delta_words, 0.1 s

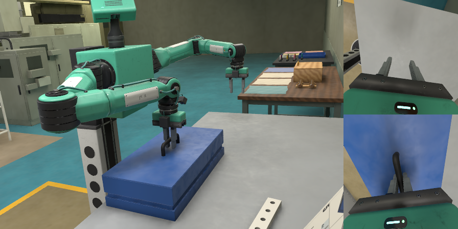R -33 400 1022, -2 100 1, 90 2 -43, 14. L 324 346 1596, -1 100 1, 91 1 -41, 50. Base. Camera 526, -2 27 96, 100 7 0

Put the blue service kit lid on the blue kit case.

R right 0 close 7 L right 0 B500500500
